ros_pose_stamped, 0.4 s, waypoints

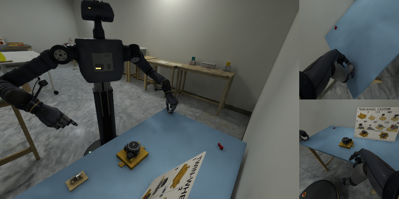R 395 -214 146, -31 53 -79, 87 50 0, 45, tips 15 5 124, 15 88 125, 6 43 74, -10 40 66, -21 39 59. L 308 438 15, 0 0 -100, -99 -14 0, 11, tips 15 -29 124, 15 -65 125, 7 -44 67, -10 -40 59, -21 -41 54. Base. Camera 1045 -106 549, -81 40 -44, 42 91 5
right_pose: {position: {x: 0.3952, y: -0.2136, z: 0.1462}, orientation: {x: -0.473, y: -0.819, z: -0.163, w: 0.282}}
right_gripper: {position: 0.0451}
right_thumb: {thumb_x: 0.0152, thumb_y: 0.0053, thumb_z: 0.1245}
right_index: {index_x: 0.0151, index_y: 0.0875, index_z: 0.1254}
right_middle: {middle_x: 0.0064, middle_y: 0.0432, middle_z: 0.0739}
right_ring: {ring_x: -0.0098, ring_y: 0.0402, ring_z: 0.0660}
right_little: {little_x: -0.0215, little_y: 0.0387, little_z: 0.0591}
left_pose: {position: {x: 0.3080, y: 0.4378, z: 0.0147}, orientation: {x: 0.755, y: -0.656, z: -0.001, w: 0.000}}
left_gripper: {position: 0.0106}
left_thumb: {thumb_x: 0.0153, thumb_y: -0.0291, thumb_z: 0.1237}
left_index: {index_x: 0.0149, index_y: -0.0653, index_z: 0.1250}
left_middle: {middle_x: 0.0066, middle_y: -0.0440, middle_z: 0.0668}
left_ring: {ring_x: -0.0096, ring_y: -0.0403, ring_z: 0.0590}
left_little: {little_x: -0.0213, little_y: -0.0405, little_z: 0.0536}
base: {forward: 0.0000, left: 0.0000, turn_left: 0.000}

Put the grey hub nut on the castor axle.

right_pose: {position: {x: 0.3948, y: -0.2134, z: 0.1466}, orientation: {x: -0.473, y: -0.819, z: -0.163, w: 0.280}}
right_gripper: {position: 0.0458}
right_thumb: {thumb_x: 0.0151, thumb_y: 0.0054, thumb_z: 0.1245}
right_index: {index_x: 0.0151, index_y: 0.0877, index_z: 0.1254}
right_middle: {middle_x: 0.0064, middle_y: 0.0437, middle_z: 0.0733}
right_ring: {ring_x: -0.0098, ring_y: 0.0403, ring_z: 0.0658}
right_little: {little_x: -0.0210, little_y: 0.0387, little_z: 0.0588}
left_pose: {position: {x: 0.3307, y: 0.4273, z: 0.0347}, orientation: {x: 0.755, y: -0.656, z: -0.001, w: 0.001}}
left_gripper: {position: 0.0000}
left_thumb: {thumb_x: 0.0153, thumb_y: -0.0370, thumb_z: 0.1216}
left_index: {index_x: 0.0160, index_y: -0.0571, index_z: 0.1230}
left_middle: {middle_x: 0.0066, middle_y: -0.0440, middle_z: 0.0628}
left_ring: {ring_x: -0.0105, ring_y: -0.0418, ring_z: 0.0560}
left_little: {little_x: -0.0213, little_y: -0.0415, little_z: 0.0516}
base: {forward: -0.0001, left: 0.0000, turn_left: 0.001}
